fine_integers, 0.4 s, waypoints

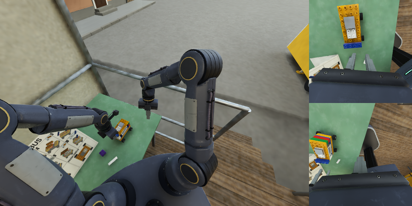R 395 -111 207, -34 15 -93, -43 -90 1, 0. L 367 126 163, 0 0 -100, -82 -57 0, 28. Base. Camera 44 -26 805, 58 -21 -79, -34 -94 0
39470,-11128,20733,-29379,6616,5647,0,36716,12601,16278,27844,-14528,35,2786,0,0,0

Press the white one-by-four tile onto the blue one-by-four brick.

45318,1858,16963,-25660,9613,9390,16,28433,17565,7380,26508,-16777,15,2786,4,-3,6
